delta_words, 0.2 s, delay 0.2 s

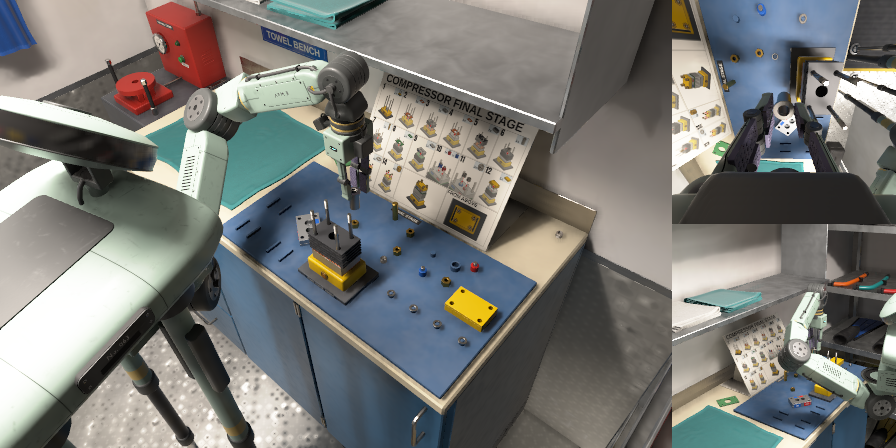R -23 686 802, 1 100 0, -69 1 -72, 26. Base. Camera 912, -6 70 71, 100 9 0

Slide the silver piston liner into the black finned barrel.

R left 38 up 15 near 57 tipleft 1 close 9
